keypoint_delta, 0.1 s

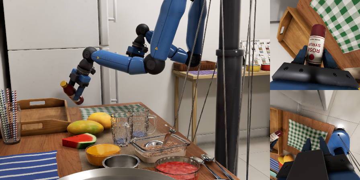R -28 211 1756, -31 95 0, 74 24 63, 31. L -316 304 1525, -45 89 10, 69 42 -59, 53. Base. Camera 1176, 0 18 98, 100 2 0

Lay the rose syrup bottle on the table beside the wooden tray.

R500500500 L528503510526503528518512498 B500500500
